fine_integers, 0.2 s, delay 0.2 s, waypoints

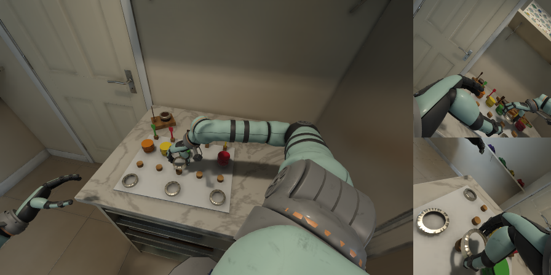R 421 -311 69, 0 0 -100, 88 47 0, 52, tips 12 4 105, 18 68 105, 3 68 105. L 509 0 148, -50 -86 -3, -86 50 0, 68, tips 12 1 104, 18 -79 106, 3 -80 106. Base. Head -48 41. Camera 73 -64 587, 48 -56 -68, -74 -67 3
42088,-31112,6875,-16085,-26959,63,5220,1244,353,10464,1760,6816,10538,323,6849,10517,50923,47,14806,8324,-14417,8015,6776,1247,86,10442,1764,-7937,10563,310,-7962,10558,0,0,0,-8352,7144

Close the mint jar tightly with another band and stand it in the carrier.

45510,-36086,12338,-6251,-30742,114,3795,1292,1946,10470,1746,5646,10412,344,6285,10416,50887,33,14822,8309,-14436,8028,6785,1236,87,10439,1758,-8011,10565,304,-7958,10569,-3,-12,0,-8251,7106
